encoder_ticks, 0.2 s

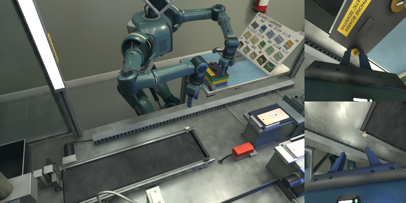R joints 111 69 -100 113 -80 96 51, 401 -323 160, 0 -1 -100, -14 -99 1, 60. L joints 98 26 -104 92 98 -80 44, 480 90 72, 0 0 -100, 35 94 0, 25. Torso joints 343. Base. Camera 555 -1099 894, -31 65 -69, 90 43 -1
3306,2836,910,3330,1138,3141,2632,60,3169,2346,868,3096,3158,1140,2547,25,343,0,0,2048

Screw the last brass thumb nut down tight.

3306,2836,910,3329,1138,3141,2631,60,3153,2346,890,3091,3144,1124,2229,21,343,0,0,2048
